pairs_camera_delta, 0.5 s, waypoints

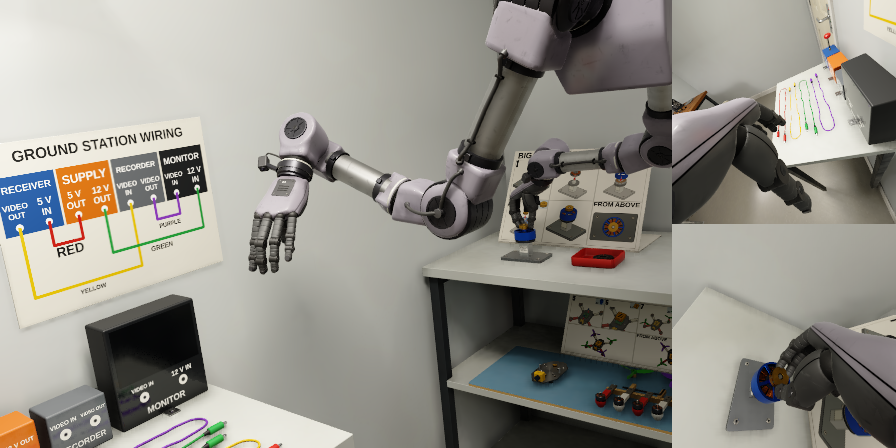R 526 0 1814, 12 97 20, -43 -13 89, 16, tips 9 30 123, 22 64 125, 5 60 124, -12 42 56, -28 39 51. L -107 55 1139, 3 97 23, 39 -23 89, 96, tips 15 12 123, 26 -105 124, 5 -106 125, -16 -106 122, -40 -102 103. Base. Camera 516, -12 -97 -19

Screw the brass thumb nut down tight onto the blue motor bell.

R: position x=-1 y=+0 z=+0 rotation rx=-0.1 ry=-1.0 rz=-0.2 grip=-15 thumb thumb_x=+14 thumb_y=+35 thumb_z=-17 index index_x=-2 index_y=-20 index_z=-8 middle middle_x=+0 middle_y=-14 middle_z=-7 ring ring_x=+0 ring_y=+0 ring_z=+0 little little_x=+0 little_y=+1 little_z=-1 | L: position x=+0 y=+0 z=+0 | base forward=+0 left=+0 turn_left=+0.0
